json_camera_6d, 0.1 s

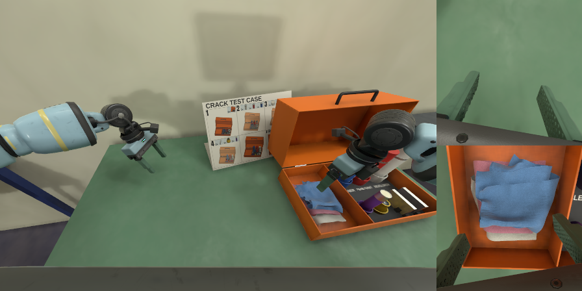R 367 112 462, 0 70 71, 91 -29 29, 99. L -234 63 559, 35 74 57, -26 67 -70, 70. Base. Head 0 44. Camera 549, 0 -72 -70
{"right": {"position": [0.367, 0.112, 0.462], "rotation": [-0.411, -0.647, 0.642, 0.912, -0.290, 0.290], "gripper": 0.099}, "left": {"position": [-0.234, 0.063, 0.559], "rotation": [0.900, -0.099, -0.425, -0.258, 0.666, -0.700], "gripper": 0.070}, "base": [0.000, 0.000, 0.000], "head": [0.001, 0.769]}

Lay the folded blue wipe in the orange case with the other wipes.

{"right": {"position": [0.363, 0.112, 0.463], "rotation": [-0.263, -0.685, 0.679, 0.965, -0.185, 0.187], "gripper": 0.099}, "left": {"position": [-0.234, 0.063, 0.559], "rotation": [0.900, -0.099, -0.425, -0.258, 0.666, -0.700], "gripper": 0.070}, "base": [0.000, 0.000, 0.000], "head": [0.001, 0.770]}
